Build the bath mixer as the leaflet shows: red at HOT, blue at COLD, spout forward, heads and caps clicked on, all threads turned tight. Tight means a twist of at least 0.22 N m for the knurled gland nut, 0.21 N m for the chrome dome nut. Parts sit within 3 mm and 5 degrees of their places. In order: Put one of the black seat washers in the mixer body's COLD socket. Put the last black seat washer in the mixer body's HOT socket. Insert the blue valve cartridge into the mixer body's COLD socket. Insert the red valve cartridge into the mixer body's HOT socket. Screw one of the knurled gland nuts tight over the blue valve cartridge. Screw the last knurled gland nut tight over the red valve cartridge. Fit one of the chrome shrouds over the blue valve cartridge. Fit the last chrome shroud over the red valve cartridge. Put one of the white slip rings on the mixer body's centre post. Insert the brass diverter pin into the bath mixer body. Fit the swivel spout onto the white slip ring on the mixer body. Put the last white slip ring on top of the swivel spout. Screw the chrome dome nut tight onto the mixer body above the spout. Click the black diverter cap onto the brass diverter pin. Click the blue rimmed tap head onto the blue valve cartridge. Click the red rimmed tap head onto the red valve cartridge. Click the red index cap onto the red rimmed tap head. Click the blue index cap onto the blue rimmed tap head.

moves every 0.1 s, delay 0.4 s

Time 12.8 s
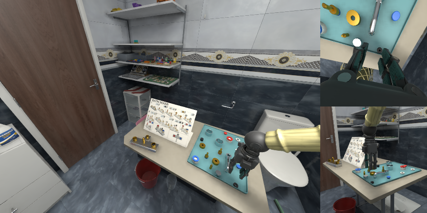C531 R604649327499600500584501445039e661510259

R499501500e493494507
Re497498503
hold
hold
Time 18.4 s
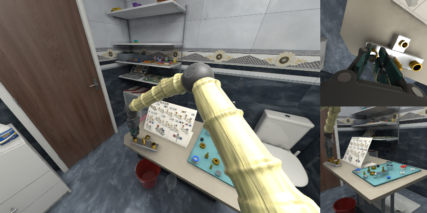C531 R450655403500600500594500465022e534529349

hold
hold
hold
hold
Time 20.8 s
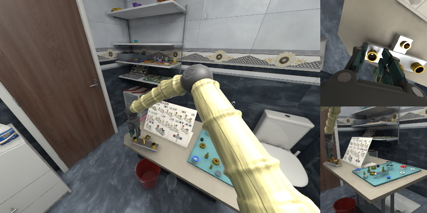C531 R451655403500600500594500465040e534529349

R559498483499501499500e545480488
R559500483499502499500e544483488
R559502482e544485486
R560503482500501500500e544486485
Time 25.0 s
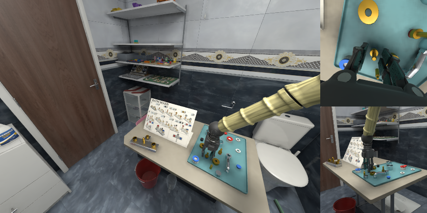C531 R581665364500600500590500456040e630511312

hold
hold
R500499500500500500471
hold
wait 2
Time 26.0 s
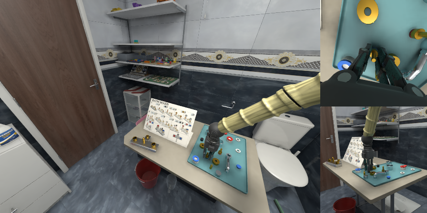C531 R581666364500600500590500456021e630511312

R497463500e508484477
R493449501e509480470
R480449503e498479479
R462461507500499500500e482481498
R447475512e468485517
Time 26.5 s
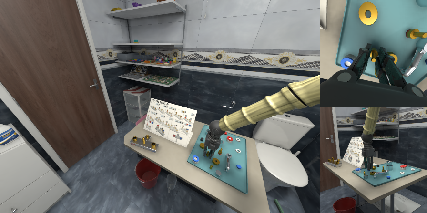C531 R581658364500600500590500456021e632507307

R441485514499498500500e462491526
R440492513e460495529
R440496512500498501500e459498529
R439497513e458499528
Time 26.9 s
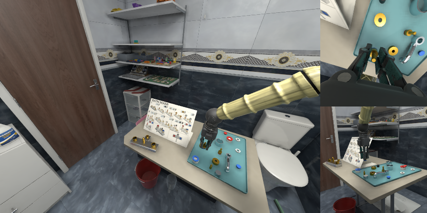C531 R569641367500600501590500457021e629500302

R439498514500498501500e457502527
R439498513500497501500e457503525
R439498513e457504523
R439499513501498501500e456506522
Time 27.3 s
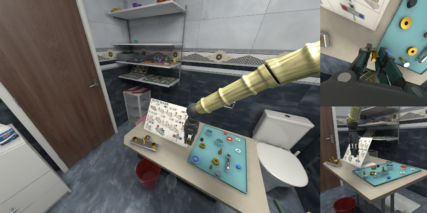C531 R540638373501600500592499460021e606497317

R439500513e456508521
R441504513500499500500e455511521
R442510513500499500500e453515522
R454520511501499501500e460518520
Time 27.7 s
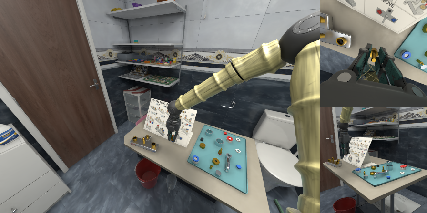C531 R517637378500600500593499463021e591498325

R473530506e472520518
R490531503
R499522501
R501512500
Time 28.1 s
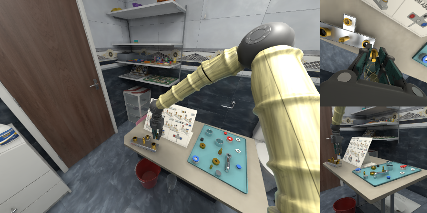C531 R492640384501600499593499464021e571503335

R500506499
R500504500
hold
hold
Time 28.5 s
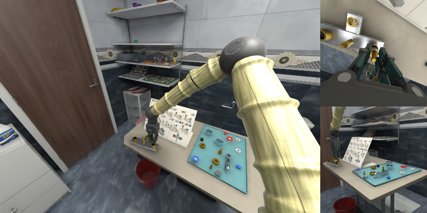C531 R488652385500600500594500465021e561510341

hold
hold
hold
hold
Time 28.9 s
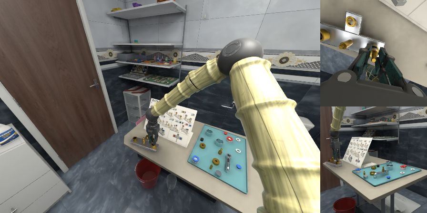C531 R488653385500600500593500465021e561510341

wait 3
R500500499
R499501498
R499503498
R499504499
R500505500
R500505500
R500505500
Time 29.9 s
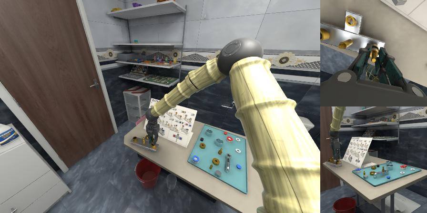C531 R487653385500600500594500465021e561510341

R499505500
R500507500
R500507500e501507504
R500508500e501507504
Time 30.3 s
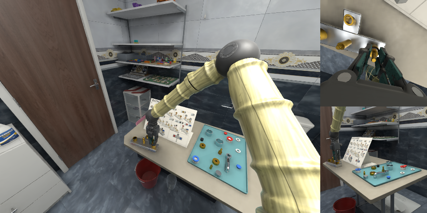C531 R487655384500600500593500465021e560511342

R500510500
R500510500
R500510499
R500510499
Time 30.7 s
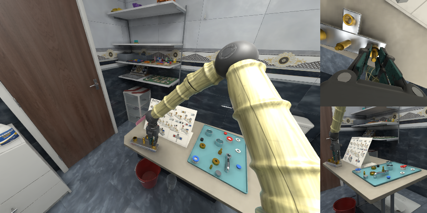C531 R487657385500600501593500464021e559512343

R500512499
R500514499
R500516499
R500500500500500500500
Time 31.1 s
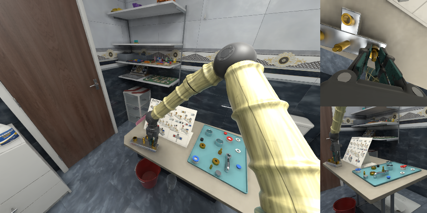C531 R487658385500600501593500464021e559513343

hold
hold
R500500500500500500500
hold
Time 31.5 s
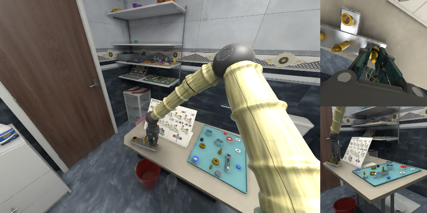C531 R487659385500600501593500464020e558514344

hold
R500500499499500500514
hold
hold
hold
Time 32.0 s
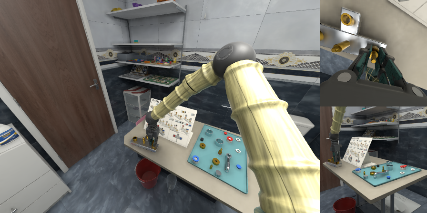C531 R487659385500600501593500464020e558513343

hold
hold
hold
hold
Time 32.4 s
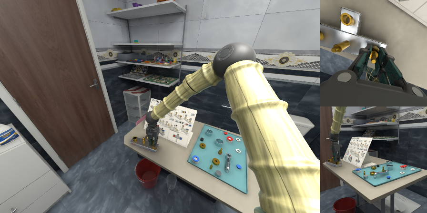C531 R487659385500600500593500464020e558513343

R500496500
R500483500
R504471499e515485490
R518463498e528480485
R535465496e538478481
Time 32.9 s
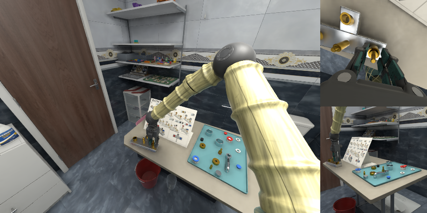C531 R487659384500600500593500464034e558513343

R550476496500502500500e544482480
R557489494500504500500e546488481
R560497494499504500500e545492482
R561500494499504499500e543495482
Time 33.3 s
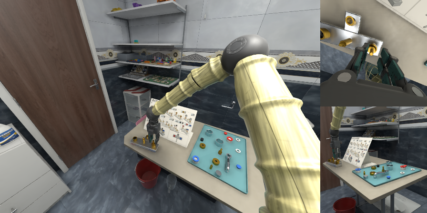C531 R491648384500600500593500464034e565507339

R561502494500505499500e542497482
R560503494500506499500e541498481
R561503494500506500500e540498479
R560503494500505500500e539500478
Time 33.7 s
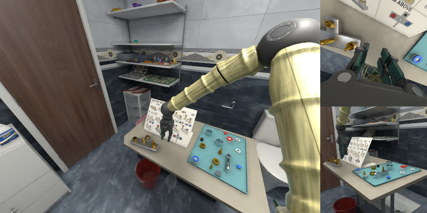C531 R514642382499600500592501460034e585501330

R560502494500505499500e539501477
R560502495500505499500e538503476
R560502495500505499500e538504474
R560503494499505499500e537506474
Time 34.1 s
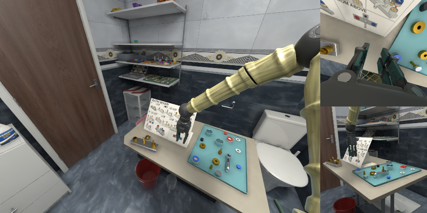C531 R544643379499600500588501452034e608500319

R561503494499505499500e536507473
R561505494500504499500e535509474
R560508494e533511475
R556512495500501499500e529514479
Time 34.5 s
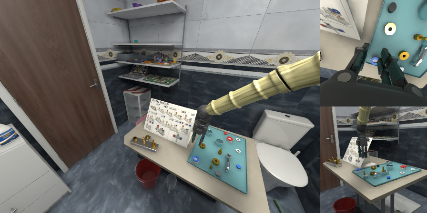C531 R566644377499600501585501447034e622501310

R546515496e522515486
R532517497e514512494
R517515499e506509501
R507511500e500505505
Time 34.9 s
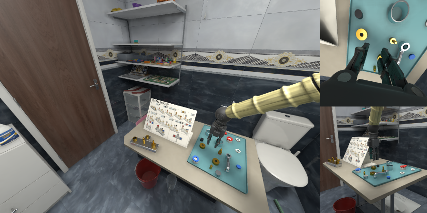C531 R593647374499600500582501442034e638506299

R501507501e498502505
R499503501e498501504
R499501500e499500502
Re499499501
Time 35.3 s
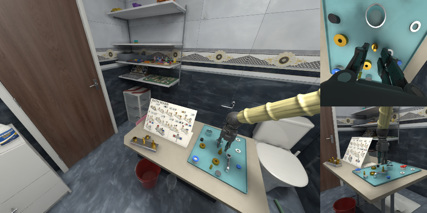C531 R607654372499600500581501442034e646512294

hold
hold
R499509499
R499518499e498508510
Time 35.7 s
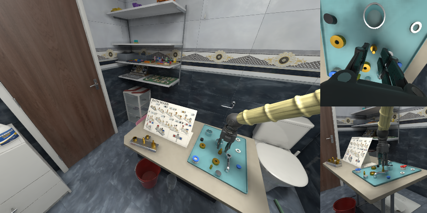C531 R608656373500600500581500442034e645513296

R500522499e498510512
R500519500e499509511
R499514500e499507508
R499508500e499505505
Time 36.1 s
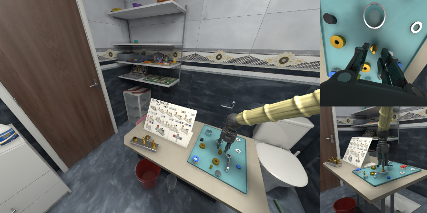C531 R608657373500600500581500442034e645513297

Re500502502
R500500500
hold
hold
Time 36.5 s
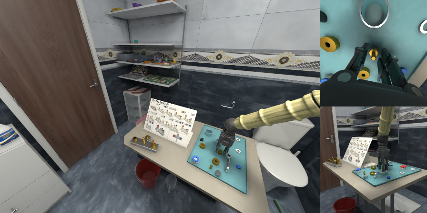C531 R608665372500600500581500442034e644517302

R499499500500500500477
hold
hold
R500500500
R500497500
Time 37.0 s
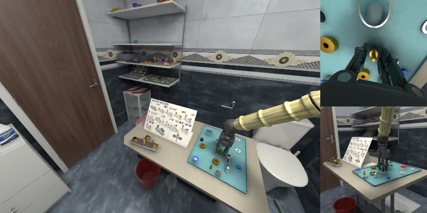C531 R608667372500600500581500442034e644518302

R500484500
R498469500e503486482
R493453500e502480477
R484446501e496475478
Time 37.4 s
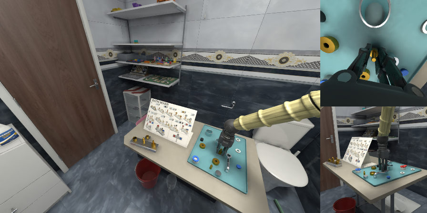C531 R608666372500600500581500442021e644517302

R465454506e484476495
R448470509499499499500e472480514
R438483511499498499500e465483526
R435491511500497500500e463488530
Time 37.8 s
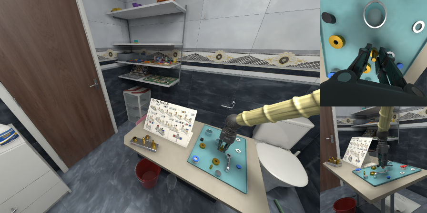C531 R607655372499600500581501442021e645512295

R435495511501497501500e462492531
R435498511500497501500e461495531
R434499511500496501500e459497531
R434499511500496501500e459498529
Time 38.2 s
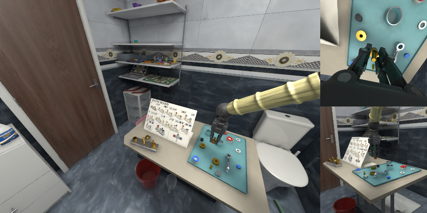C531 R588640376501600499582499443021e634502299

R435498511501496501500e458499528
R436498511501496501500e458501526
R435498512500495501500e457503525
R435499512500495501500e456505523
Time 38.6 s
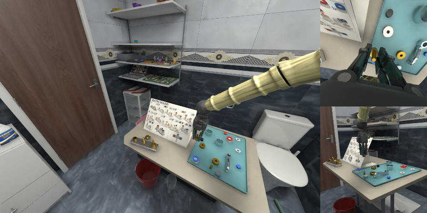C531 R560638380501600500585499447021e616499313

R434498511500496501500e456506522
R436498510500496501500e456507520
R436498511501496501500e455509519
R435498512501496501500e455510517
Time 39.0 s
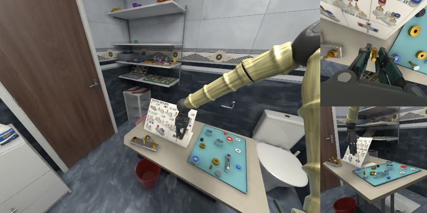C531 R528638386501600500589499454021e591500327

R435498511500496501500e454512516
R436499511500497501500e454514515
R436500511501497501500e454516514
R436501511501497501500e453518512
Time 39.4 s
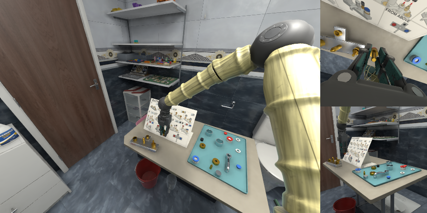C531 R504637390501600500591499458021e576502333

R437505511e451521511
R441512510e452525511
R457524508e462526511
R477534505e475526511
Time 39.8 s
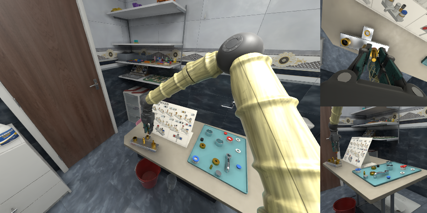C531 R476637395500600499593499463021e556508340

R492530502e487519508
R500520501e495511505
R502510501e499506503
R501506500
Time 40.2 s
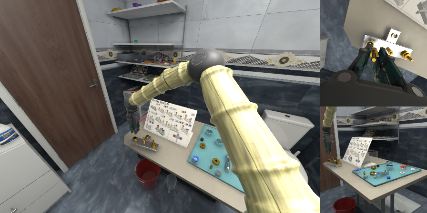C531 R452642399501600499594499465021e536519345

hold
hold
hold
hold
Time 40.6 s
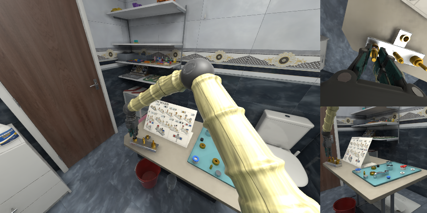C531 R449652399500600500594500465021e532525347

hold
R501500500
hold
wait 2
R500501499
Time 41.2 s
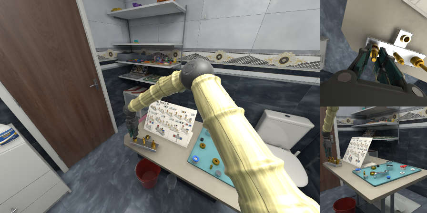C531 R449653399500600500594500465021e532525347

R500503499
R500504499
R500504499
R500505499
R500505500
R500505500
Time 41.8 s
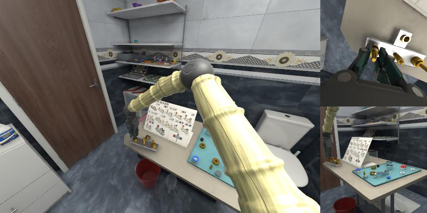C531 R450653399500600500594500465021e532525347

R500507500
R500508500
R500508500
R500510500
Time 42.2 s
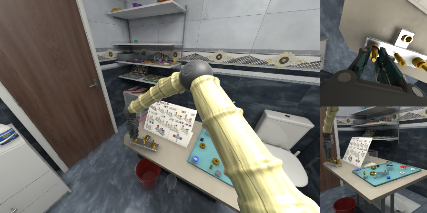C531 R450655399500600500594500465021e532526348

R500512500
R500512500
R500511499
R500512499
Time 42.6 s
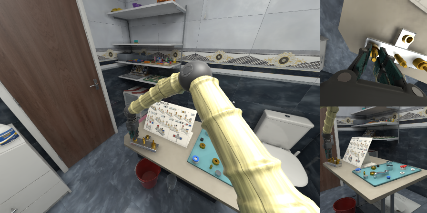C531 R449656399500600500593501464021e531527348

R500514499
R500516499
R500517498e500512505
R499501501500500500500
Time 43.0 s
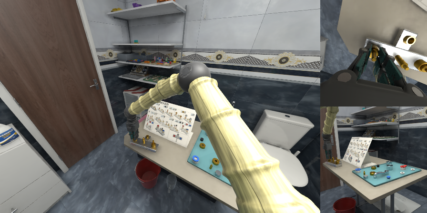C531 R449658400500600501593501464021e530528348

hold
hold
hold
hold
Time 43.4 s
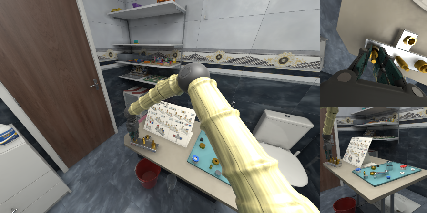C531 R449659400500600501594500465020e530529349

hold
R500500500500500500500
hold
hold
hold
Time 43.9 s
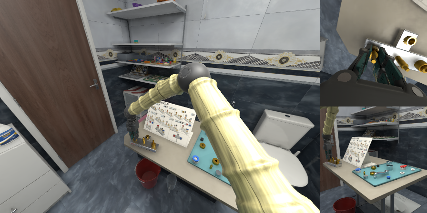C531 R450659400500600501593500465020e530528348

hold
R500500500500500500539
hold
hold
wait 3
